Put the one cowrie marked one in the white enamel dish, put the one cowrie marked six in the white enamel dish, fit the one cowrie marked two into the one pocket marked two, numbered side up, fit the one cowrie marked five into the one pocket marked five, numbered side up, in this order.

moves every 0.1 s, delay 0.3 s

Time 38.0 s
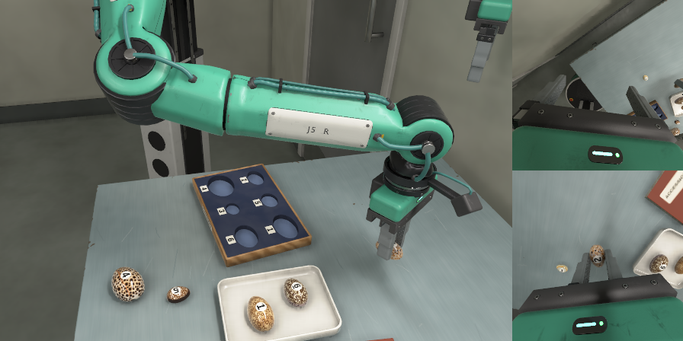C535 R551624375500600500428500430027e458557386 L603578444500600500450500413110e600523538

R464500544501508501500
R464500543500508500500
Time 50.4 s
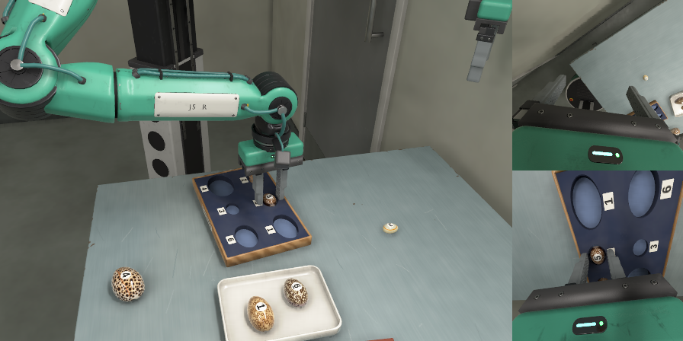C535 R506634417500600500406500466033e418560394 L603578444500600500450500413110e600523538

R498463477e497474482
R497468468
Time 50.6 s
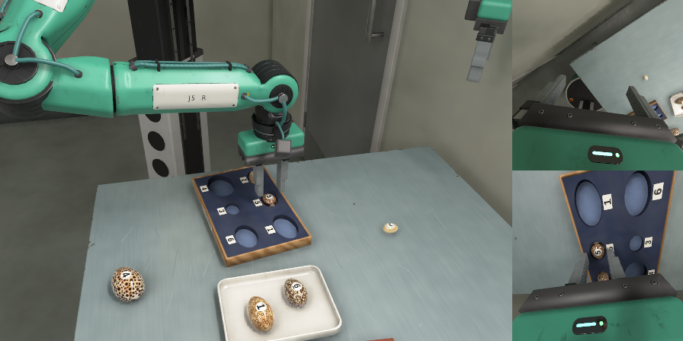C535 R506628417500600500406500467033e418558392 L603578444500600500450500413110e600523538

R497473463
R498478464
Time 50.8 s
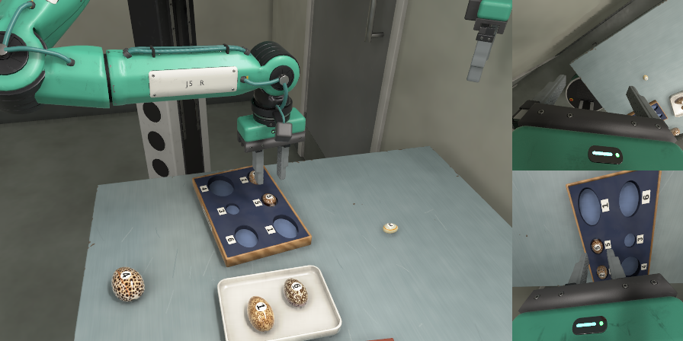C535 R506620414500600500406500467033e417554389 L603578445500600500450500413110e600523538

R498481467
R498486474
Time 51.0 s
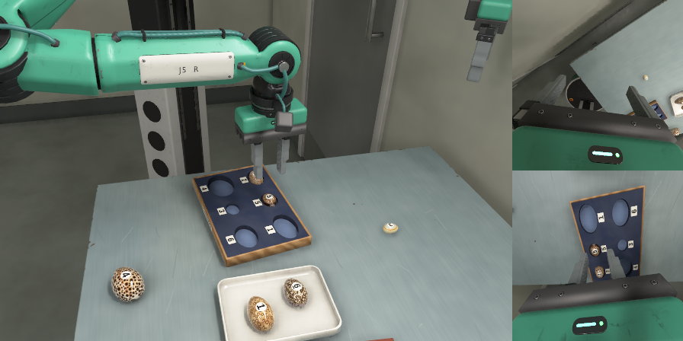C535 R506612407500600500406500466033e416547385 L603578444500600500450500413110e600523538

R498489480
R499493489
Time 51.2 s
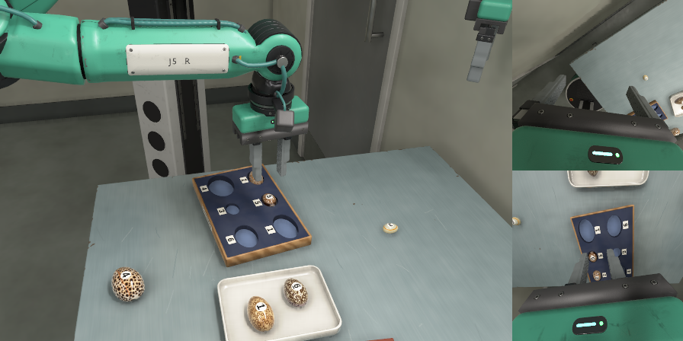C535 R505607399500600500406500466033e414541382 L603578444500600500450500413110e600523538

hold
hold
